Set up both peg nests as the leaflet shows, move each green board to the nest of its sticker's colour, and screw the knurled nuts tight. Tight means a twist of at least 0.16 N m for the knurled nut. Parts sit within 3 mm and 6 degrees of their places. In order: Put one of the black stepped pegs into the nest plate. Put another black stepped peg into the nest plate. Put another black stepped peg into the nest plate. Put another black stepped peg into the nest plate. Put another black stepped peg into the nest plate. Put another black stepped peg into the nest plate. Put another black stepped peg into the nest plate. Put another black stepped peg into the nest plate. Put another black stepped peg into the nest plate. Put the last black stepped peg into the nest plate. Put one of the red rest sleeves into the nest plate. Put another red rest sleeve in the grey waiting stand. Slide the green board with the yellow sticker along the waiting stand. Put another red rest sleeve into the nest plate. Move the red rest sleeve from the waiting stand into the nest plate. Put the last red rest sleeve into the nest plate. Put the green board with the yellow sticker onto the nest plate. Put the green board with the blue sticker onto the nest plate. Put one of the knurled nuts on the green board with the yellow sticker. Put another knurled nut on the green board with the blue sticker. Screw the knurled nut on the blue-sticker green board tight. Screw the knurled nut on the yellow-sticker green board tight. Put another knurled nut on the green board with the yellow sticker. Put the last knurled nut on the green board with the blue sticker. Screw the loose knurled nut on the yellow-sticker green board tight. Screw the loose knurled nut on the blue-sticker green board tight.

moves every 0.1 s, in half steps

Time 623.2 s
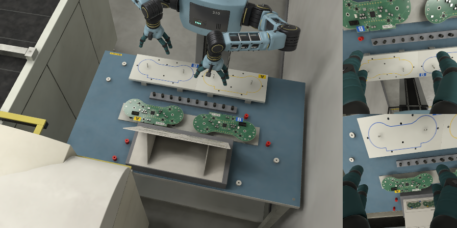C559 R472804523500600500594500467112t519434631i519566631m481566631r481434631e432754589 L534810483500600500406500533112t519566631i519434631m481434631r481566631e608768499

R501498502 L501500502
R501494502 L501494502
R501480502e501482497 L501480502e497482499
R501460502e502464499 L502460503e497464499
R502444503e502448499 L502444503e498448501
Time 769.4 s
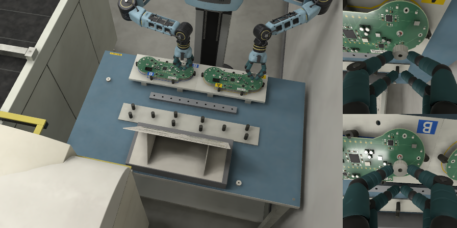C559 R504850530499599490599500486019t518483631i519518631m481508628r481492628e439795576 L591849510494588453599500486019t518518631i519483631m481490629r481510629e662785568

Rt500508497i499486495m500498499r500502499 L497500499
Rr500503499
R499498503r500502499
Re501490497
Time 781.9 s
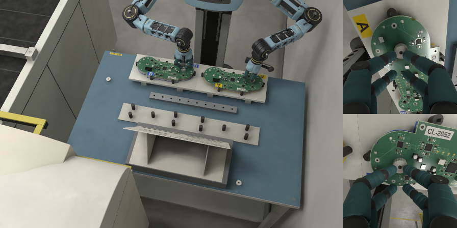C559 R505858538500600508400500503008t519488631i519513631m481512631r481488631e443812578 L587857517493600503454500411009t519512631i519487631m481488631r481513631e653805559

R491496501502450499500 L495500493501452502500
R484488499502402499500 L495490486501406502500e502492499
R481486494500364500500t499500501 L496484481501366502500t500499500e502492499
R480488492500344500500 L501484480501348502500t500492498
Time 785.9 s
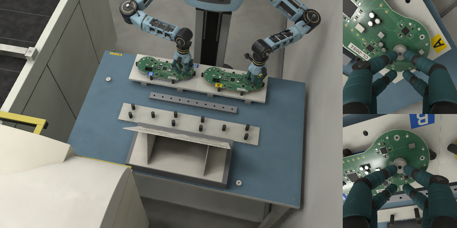C559 R502858530495600493585500447008t519489631i519513631m481512631r481488631e440802576 L593858510503600492588501547008t519513631i519489631m481488631r481513631e653808560

R483508521500668500500t501498501 L476504497499670498500
R487508523500668500500t501497501 L475504503499668498500i500498501
R494508526498670501500 L476504507499668498500
R497508527498670501500 L476504511500668500500t499499499e502488496
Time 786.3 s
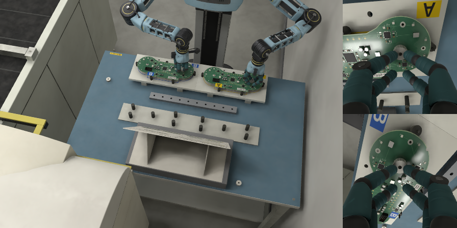C559 R500858533492600499512500401008t519488631i519513631m481512631r481488631e441805577 L589858510497600492592500460008t519513631i519489631m481488631r481513631e653806560

R504508527498670501500 L480504516500668500500i500497501
R508508526500668500500t501496501e507530507 L485504520500668500500
R513508523501668502500e509530506 L489504522498668501500i500496501
R518506519501668502500e510530508 L493504525499668503500t500499500
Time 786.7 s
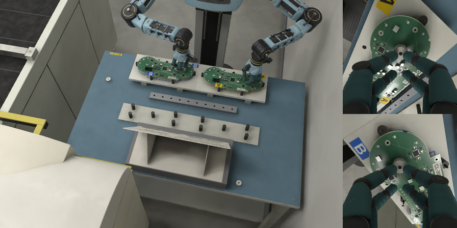C559 R501858537494600506430500429008t519488631i519512631m481512631r481488631e442809578 L587858513492600498526500404007t518512630i519489630m481488631r481513631e653805559

R522506514501668502500i500499500e512532506 L498504526501668502500i500495501
R522506511501660502500e511532509 L504504524501660502500t500499501i500495502
R517506508501618502500 L504504519500620500500i500495502
R511506505501570502500 Li500495502
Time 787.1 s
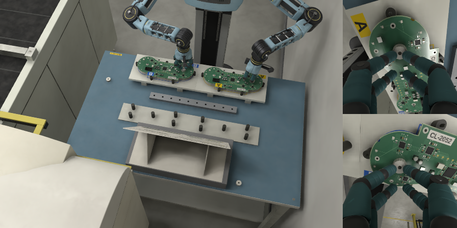C559 R504858538500600508400500498009t519487631i519513631m481512631r481488631e444814579 L587858516493600504451500413007t519511631i519488631m481488631r481513631e653804559

R505506504500532500500t500497501 L501504509501532502500t499501501
hold
Rt499497501 L501504504t499502501
hold
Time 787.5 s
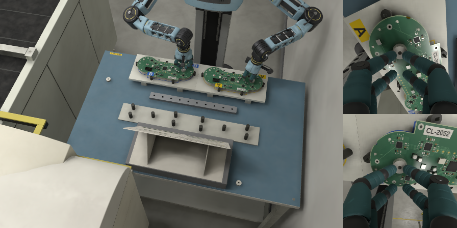C559 R505858538500600508400500506009t519487631i519513631m481512631r481488631e444814579 L587858517493600505444500417008t518511631i519487631m481488631r481513631e653803559

hold
R492496503503452501500 L498496497500452500500t500503500
R486488500503402501500 L495488489500402500500
R481486496503360501500 L495486482500360500500i500501499
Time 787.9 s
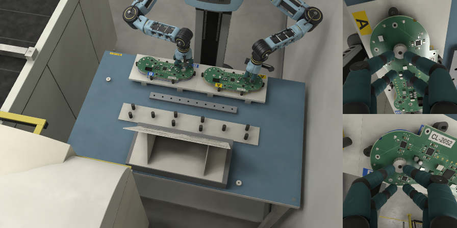C559 R503857538498600508402500478011t518485632i519512631m481512631r481488631e444813579 L587857515492600502470500405013t518514631i519484632m481488631r481513631e654803559

R479488490500344500500t500501500 L498488480500342500500t501500500i500503499
R480494489500338500500t500502499i500501500e490464490 L504492481500336500500t500499500
R483498485500336500500e490466492 L508496483500334500500t500499500
R489498481500334500500e492466491 L513498484500334500500
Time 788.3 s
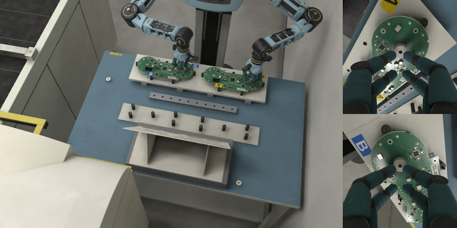C559 R501856536492600504454500411010t518487631i519513631m481512631r481488631e442808577 L588856512493600495554500416010t518513631i519487631m481488631r481513631e654804559

R492498478500334500500t500501500e493468493 L516500484500334500500
R500498478500334500500 L519500489500334500500
R502500479500334500500 L521500495500334500500
R509500482500334500500 L522498500498334501500
